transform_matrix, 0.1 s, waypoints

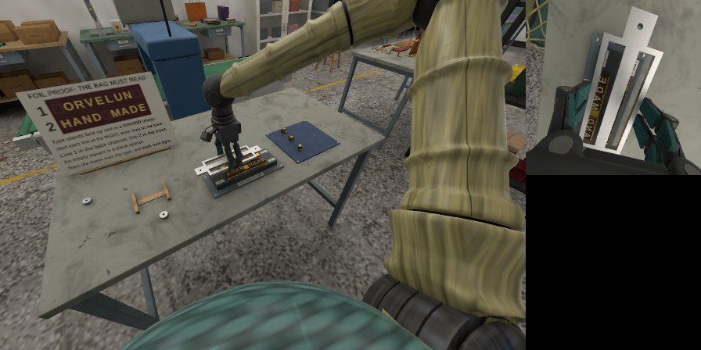R 661 -107 88, 0 0 -100, 98 21 0, 78. Base. Camera 126 -30 542, 65 -25 -72, -36 -93 0
matrix: -0.210 0.978 -0.001 0.661 0.978 0.210 0.003 -0.107 0.003 -0.001 -1.000 0.088; gripper: 0.078
base: 0.000 0.000 0.000

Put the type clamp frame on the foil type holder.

matrix: -0.209 0.978 0.000 0.662 0.978 0.209 0.007 -0.153 0.006 0.002 -1.000 0.076; gripper: 0.068
